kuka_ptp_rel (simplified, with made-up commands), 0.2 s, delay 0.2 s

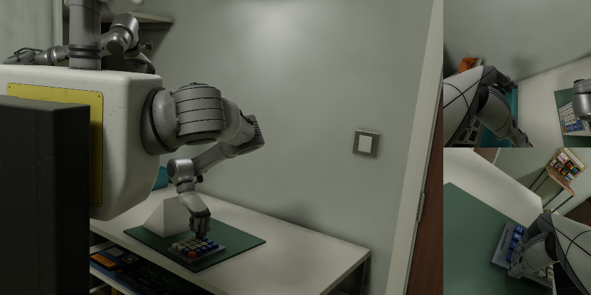R joints 77 17 -102 58 -86 96 -1, 556 -78 43, 0 0 -100, -54 -84 0, 0, tips 18 43 122, 19 59 124, 7 47 80, -11 43 71. L joints 80 60 -45 128 72 -102 79, 591 160 493, 0 0 -100, -100 0 0, 104, tips 9 10 133, 25 -112 135, 6 -113 135, -11 -113 131. Torso joints 828. Base. Camera -667 -537 621, 93 30 -20, 32 -94 7

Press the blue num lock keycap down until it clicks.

R: PTP_REL {A1 -0.58, A2 -0.59, A3 -0.21, A4 -1.21, A5 -0.25, A6 -0.36, A7 -0.58}
R: SET_thumb({thumb_x 0.1, thumb_y 3.8, thumb_z -0.9})
R: SET_index({index_x 0.5, index_y -3.3, index_z -1.7})
R: SET_middle({middle_x 0.1, middle_y -0.1, middle_z -3.2})
R: SET_ring({ring_x 0.0, ring_y 0.0, ring_z -2.3})
L: PTP_REL {A1 0.03, A2 -0.14, A3 -0.12, A4 -0.28, A5 -0.09, A6 0.05, A7 -0.15}
